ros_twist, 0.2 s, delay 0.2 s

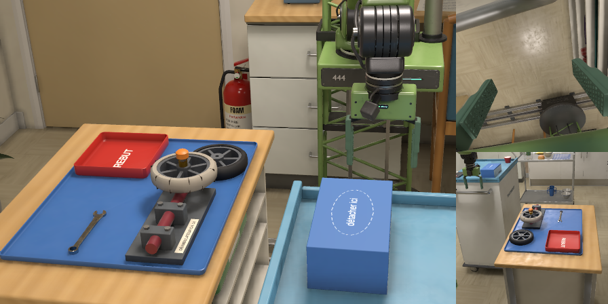R 981 83 958, 0 0 -100, 0 -100 0, 104. Base. Camera 2255 117 1600, -87 -22 -44, -22 97 -6

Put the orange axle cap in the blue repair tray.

twist: {linear: {x: -0.193, y: 0.003, z: -0.017}, angular: {x: 0.00, y: 0.00, z: 0.28}}
gripper: {position: 0.104}
cmd_vel: {linear: {x: 0.000, y: 0.000}, angular: {z: 0.00}}
